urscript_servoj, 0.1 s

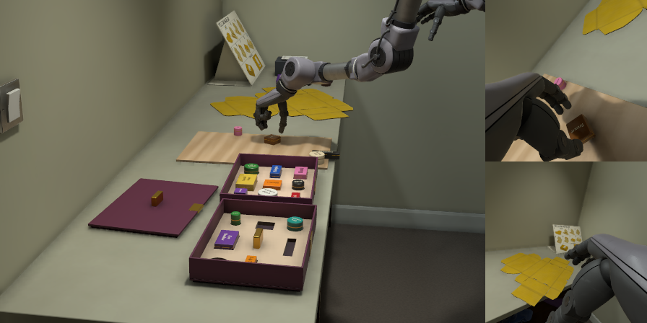R joints -18 10 137 20 -55 21, 431 -227 333, 38 42 -82, 92 -14 36, 96, tips 15 -12 123, 26 105 124, 5 106 125, -16 106 122, -40 102 103. L joints 12 -1 64 -16 -42 25, 544 292 60, 0 0 -100, -96 -28 0, 50, tips 15 -14 124, 23 -80 126, 5 -80 126, -11 -40 66, -27 -38 60. Torso joints 648. Base. Camera -1093 1560 676, 77 -54 -33, -58 -82 0
servoj([-0.3151, 0.1802, 2.3897, 0.3476, -0.9598, 0.3637]) # right
rq_move(0) # right
set_thumb([0.015, -0.012, 0.123]) # right
set_index([0.026, 0.105, 0.124]) # right
set_middle([0.005, 0.106, 0.125]) # right
set_ring([-0.016, 0.106, 0.122]) # right
set_little([-0.040, 0.102, 0.103]) # right
servoj([0.2136, -0.0122, 1.1212, -0.2707, -0.7253, 0.4305]) # left
rq_move(121) # left
set_thumb([0.015, -0.014, 0.124]) # left
set_index([0.023, -0.080, 0.126]) # left
set_middle([0.005, -0.080, 0.126]) # left
set_ring([-0.011, -0.040, 0.066]) # left
set_little([-0.027, -0.038, 0.060]) # left
set_torso([0.648])
set_base([0.000, 0.000, 0.0000])

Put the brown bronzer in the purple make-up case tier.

servoj([0.2167, -0.0113, 1.1051, -0.2700, -0.7116, 0.4296]) # left
rq_move(120) # left
set_index([0.024, -0.080, 0.126]) # left
set_ring([-0.012, -0.040, 0.065]) # left
set_little([-0.027, -0.038, 0.059]) # left
